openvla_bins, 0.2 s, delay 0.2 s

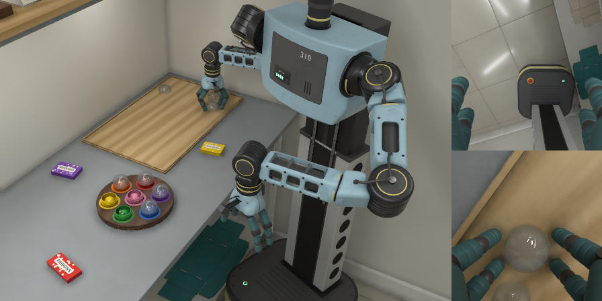R -51 -178 1968, -2 80 60, -98 11 -18, 49, tips 18 -33 131, 19 33 131, -19 32 131, -19 -33 131. L 52 198 1276, -2 80 59, -64 -47 61, 112, tips 19 66 131, 19 -66 131, -19 -66 131, -19 66 131. Base. Camera 1051, 2 -80 -59

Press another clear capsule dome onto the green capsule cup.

128 128 128 128 128 128 90 128 127 128 128 130 128 128 129 128 128 127 128 128 128 128 128 128 128 255 128 128 128 128 128 128 128 128 128 128 128 128 128 128 128
